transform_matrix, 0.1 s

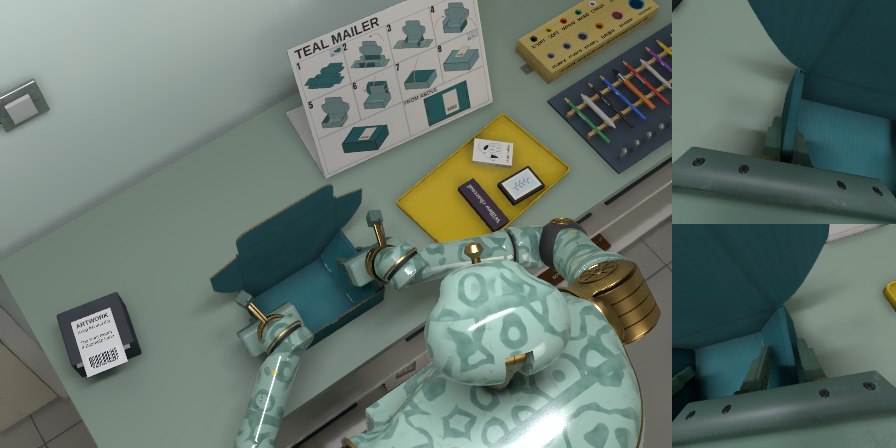R 465 -86 57, 61 9 -79, -2 -99 -12, 37. L 471 129 23, 58 -1 -81, -1 -100 0, 9. Base. Camera -100 333 1570, 38 -26 -89, -57 -82 -1
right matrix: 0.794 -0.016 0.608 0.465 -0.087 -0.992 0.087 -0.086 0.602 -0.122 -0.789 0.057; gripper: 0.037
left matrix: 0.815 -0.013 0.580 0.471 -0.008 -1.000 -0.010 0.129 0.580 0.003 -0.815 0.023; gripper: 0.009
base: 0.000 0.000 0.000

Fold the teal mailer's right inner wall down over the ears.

right matrix: 0.801 -0.017 0.598 0.470 -0.029 -1.000 0.010 -0.088 0.598 -0.025 -0.801 0.038; gripper: 0.033
left matrix: 0.799 -0.008 0.602 0.472 -0.003 -1.000 -0.010 0.129 0.602 0.006 -0.799 0.011; gripper: 0.006
